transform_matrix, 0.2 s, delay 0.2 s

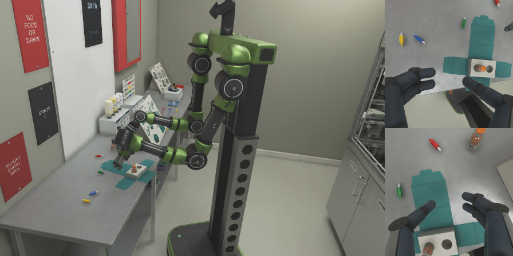R 518 -230 946, 23 -22 -95, -68 -73 0, 50, tips 0 -34 146, 12 33 147, -12 33 147. L 535 33 1008, 22 -27 -94, -61 -79 9, 45, tips 0 32 129, 12 -30 131, -12 -30 131. Base. Camera 578 1271 1780, -28 -87 -41, -96 28 7
right matrix: 0.693 -0.683 0.231 0.518 -0.648 -0.730 -0.218 -0.230 0.318 0.002 -0.948 0.946; gripper: 0.050; thumb: 0.000 -0.034 0.146; index: 0.012 0.033 0.147; middle: -0.012 0.033 0.147
left matrix: 0.766 -0.606 0.216 0.535 -0.548 -0.790 -0.274 0.033 0.336 0.091 -0.937 1.008; gripper: 0.045; thumb: 0.000 0.032 0.129; index: 0.012 -0.030 0.131; middle: -0.012 -0.030 0.131
base: 0.000 0.000 0.000

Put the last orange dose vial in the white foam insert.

right matrix: 0.234 -0.969 0.077 0.556 -0.913 -0.247 -0.326 -0.338 0.335 0.006 -0.942 0.944; middle: -0.012 0.034 0.147
left matrix: 0.766 -0.606 0.215 0.535 -0.548 -0.791 -0.273 0.033 0.336 0.091 -0.938 1.008; index: 0.012 -0.030 0.130; middle: -0.012 -0.030 0.130
base: 0.000 0.000 -0.001
